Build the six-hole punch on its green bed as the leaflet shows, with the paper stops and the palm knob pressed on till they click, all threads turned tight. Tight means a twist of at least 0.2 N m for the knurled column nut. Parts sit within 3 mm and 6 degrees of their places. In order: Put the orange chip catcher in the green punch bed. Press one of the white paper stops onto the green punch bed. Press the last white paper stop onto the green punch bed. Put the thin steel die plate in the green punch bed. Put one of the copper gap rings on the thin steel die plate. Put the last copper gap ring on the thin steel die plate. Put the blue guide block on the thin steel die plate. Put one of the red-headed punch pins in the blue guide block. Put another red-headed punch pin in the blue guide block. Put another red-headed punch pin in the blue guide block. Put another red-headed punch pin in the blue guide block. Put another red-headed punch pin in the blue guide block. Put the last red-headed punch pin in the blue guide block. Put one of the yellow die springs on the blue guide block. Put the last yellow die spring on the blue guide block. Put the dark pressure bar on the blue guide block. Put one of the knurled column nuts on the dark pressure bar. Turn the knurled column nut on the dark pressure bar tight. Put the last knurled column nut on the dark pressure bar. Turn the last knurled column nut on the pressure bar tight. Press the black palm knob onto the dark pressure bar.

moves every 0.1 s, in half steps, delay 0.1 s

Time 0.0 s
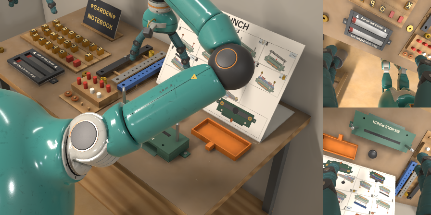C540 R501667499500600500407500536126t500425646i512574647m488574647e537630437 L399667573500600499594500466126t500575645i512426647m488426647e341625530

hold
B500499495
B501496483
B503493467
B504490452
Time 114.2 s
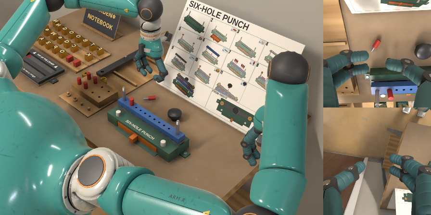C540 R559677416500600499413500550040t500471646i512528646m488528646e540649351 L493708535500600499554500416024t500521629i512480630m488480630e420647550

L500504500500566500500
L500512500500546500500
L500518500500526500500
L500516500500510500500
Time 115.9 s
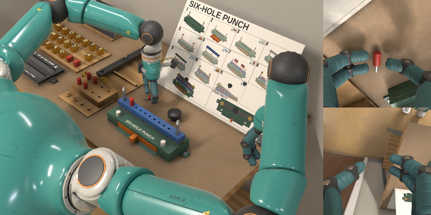C540 R559677416500600499413500550040t500471646i512528646m488528646e540649351 L493728535500600499521499402024t500521629i512480630m488480630e421657552

L500504500
hold
hold
L500502500
L500504500
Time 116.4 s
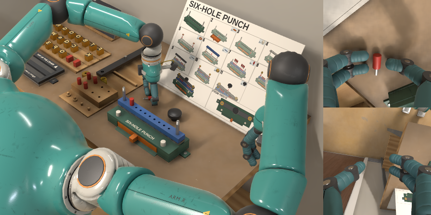C540 R559677416500600499413500550040t500471646i512528646m488528646e540649351 L493729535500600499521499402024t500521629i512480630m488480630e422658552

L500506500
L500506500502498501500
L500504500
L500502500500500500500
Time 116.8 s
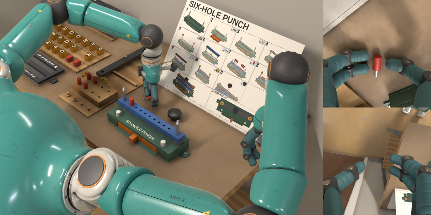C540 R559677416500600499413500550040t500471646i512528646m488528646e540649351 L493730535499600500522500402024t500521629i512480630m488480630e422659552

L500504500
hold
L500500500
Lt500500501
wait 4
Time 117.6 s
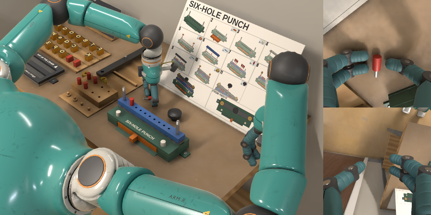C540 R559677416500600499413500550040t500471646i512528646m488528646e540649351 L493730535499600500522500402024t500521630i512480630m488480630e422659552

Lt500495500i500505500m500505500
hold
hold
Lt500497500i500505500m500505500
Li500505500m500505500
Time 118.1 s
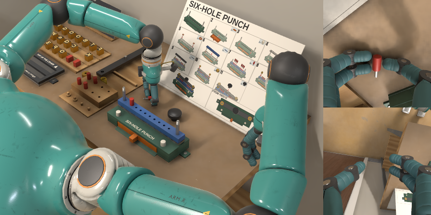C540 R559677416500600499413500550040t500471646i512528646m488528646e540649351 L493730535499600500522500402015t500516629i512484630m488484630e422659552

Lt500497500i500505500
L500502500t500502500i500505500m500505500
Lt500499499i500501500m500501500
Lt500497497i500502498m500502498
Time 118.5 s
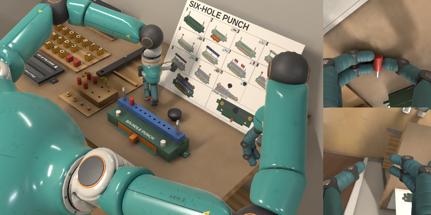C540 R559677416500600499413500550040t500471646i512528646m488528646e540649351 L493730535500600500522500402011t500517630i512489631m488489631e422659552

Lt500493496i500503497m500503497
Li500503498m500503498
L500502500t500494498i500504499m500504499
Li500504499
hold
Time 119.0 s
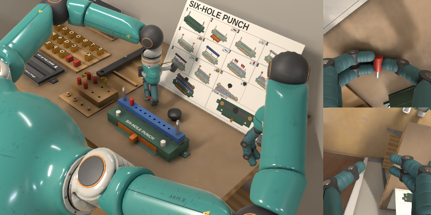C540 R559677416500600499413500550040t500471646i512528646m488528646e540649351 L493730535500600500522500402009t500514629i512488630m488489630e422659552

Li500505498m500505498
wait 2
L500494500
L500484500
L502472501
L500464500
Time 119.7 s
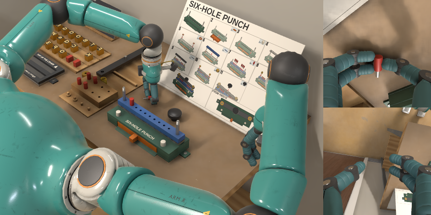C540 R560677416500600499413500550040t500471646i512528646m488528646e540649351 L493729535499600500522500402009t500515629i512489630m488489630e422658552

L500456500
L500448500
L500440500
L500436500
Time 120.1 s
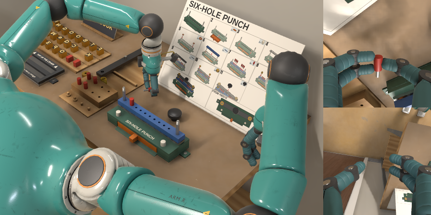C540 R559677416500600499413500550040t500471646i512528646m488528646e540649351 L493720535500600500521500402009t500515629i512489630m488489630e421654552

L500436500
L500436500
L500438500e500468490
L500440500e500470490
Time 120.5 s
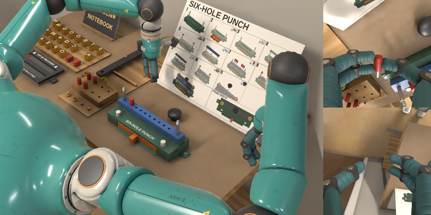C540 R559677416500600499413500550040t500471646i512528646m488528646e540649351 L493704535500600500522500402009t500515629i512489630m488489630e420647550

L500456500e501476491
L500472500e502486494
L500486500
hold
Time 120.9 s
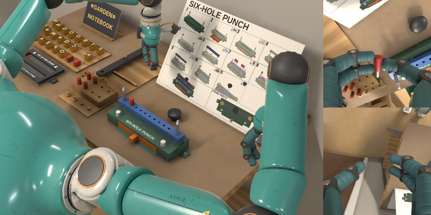C540 R559677416500600499413500550040t500471646i512528646m488528646e540649351 L493696535500600500522500402009t500515629i512489630m488489630e420643549

hold
hold
B499502500
B494508500
B488516500
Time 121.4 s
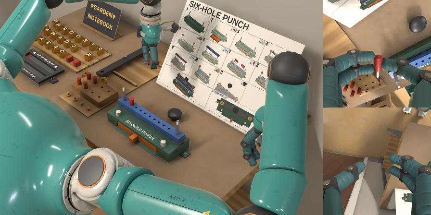C540 R559678416500600499413500550040t500471646i512528646m488528646e538649351 L493696535499600500522500402009t500515629i512489630m488489630e419643549

L494498501 B483524500
B480529500
B479530500
B479528500
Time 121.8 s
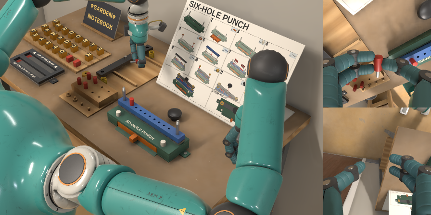C540 R548677418500600499413500550040t500471646i512528646m488528646e529649353 L482695537499600500522500402009t500515629i512489630m488489630e409643550

B482524500
B487517500
B494509500
hold
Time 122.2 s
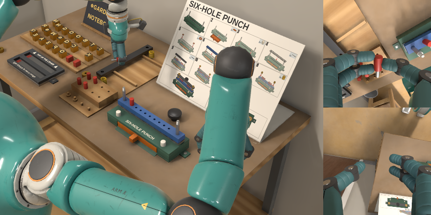C540 R534677420500600499413501550040t500471646i512528646m488528646e516649354 L468695539500600500521500402009t500515629i512489630m488489630e396643552

hold
hold
hold
hold
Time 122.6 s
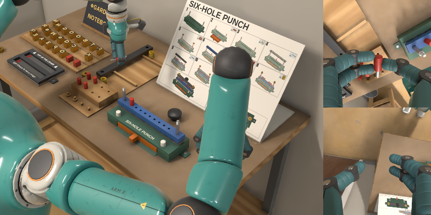C540 R535677420500600499413500550040t500471646i512528646m488528646e515649355 L469696539499600500521500402009t500515629i512489630m488489630e395643552

hold
hold
L504498491505498493500
L510496483508496486500
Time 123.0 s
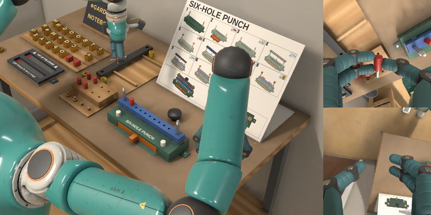C540 R535677420500600499413500550040t500471646i512528646m488528646e515649355 L468696539500600500522500402009t500515629i512489630m488489630e395643552

L517496473512492476500
L521496463515490472500
L522494459517490468500
L523494460517490468500
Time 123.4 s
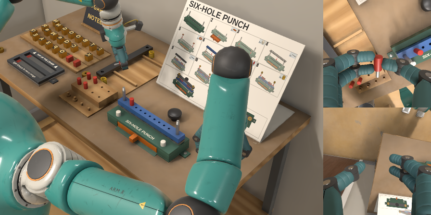C540 R535677420500600499413500550040t500471646i512528646m488528646e515649355 L473694532520597513529506405009t500515629i512489630m488489630e392641552

L523494460517488468500
L523496460517488468500
L523496460517490468500
L523496460517490468500
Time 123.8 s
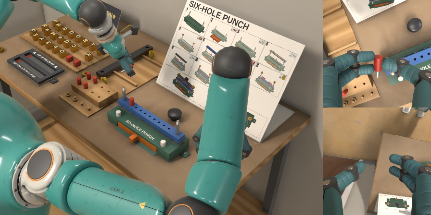C540 R535677420500600499413500550040t500471646i512528646m488528646e515649355 L478693525538589526538511408009t500515629i512489630m488489630e394639551

L523496460517490468500e532484479
L523496460517488468500
L526496460517488468500
L525498461517490468500
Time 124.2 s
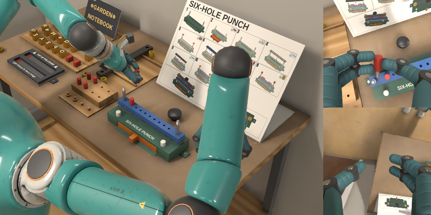C540 R535677420500600499413500550040t500471646i512528646m488528646e515649355 L485692516556571543549513414009t500515629i512489630m488489630e404636545

L525496461517490468500
L523496460517488468500
L525498461517488468500
L526498460519490467500
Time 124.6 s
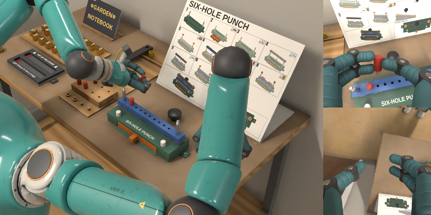C540 R535677420500600499413501550040t500471646i512528646m488528646e515649355 L490691508566550556559512420009t500515629i512489630m488489630e417637536

L525498461517490468500e564504433
L525498461517488468500e561484413
L525498461517488468500e558480401
L526498460517490468500e552482392
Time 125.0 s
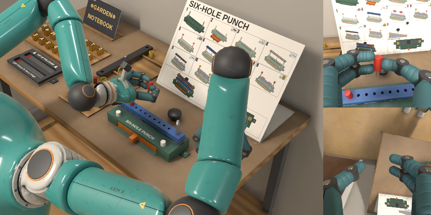C540 R535677420500600499413501550040t500471646i512528646m488528646e515649355 L496689500570525567568507427009t500515629i512489630m488489630e431636519

L527498462519490469500e545488387
L524504466517490473500e540502391
L516538477510494483500e534518414
L505570493e529534442
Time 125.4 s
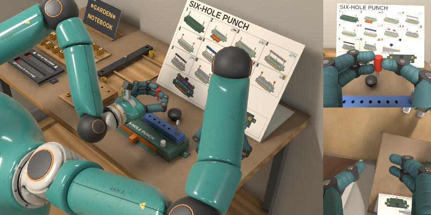C540 R535677420500600499413500550040t500471646i512528646m488528646e515649355 L501692493568503573573502432009t500515629i512489630m488489630e440636497

L500572500e523540467
L499552502e515530479
L500528500e508514486
L498510499
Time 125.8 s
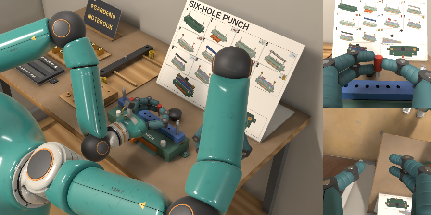C540 R535677420500600499413500550040t500471646i512528646m488528646e515649355 L501703493568502573573502432009t500515629i512489630m488489630e444642491

hold
hold
L500506500
L500514500
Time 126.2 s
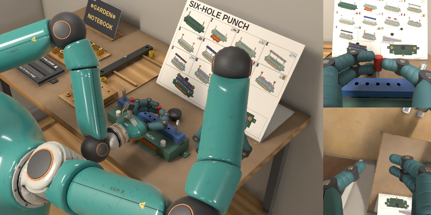C540 R535677420500600499413500550040t500471646i512528646m488528646e515649355 L501704493568503573573502432009t500515629i512489630m488489630e444642491

L500518500
L500518500500498500500
hold
L500504500
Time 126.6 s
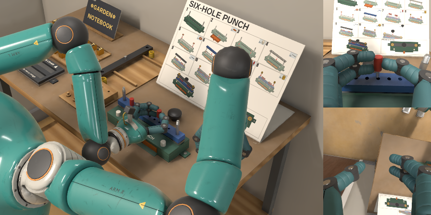C540 R535677420500600499413500550040t500471646i512528646m488528646e515649355 L501707493568503574574502432009t500515629i512489630m488489630e445645491

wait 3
L503500500
hold
hold
L500504500
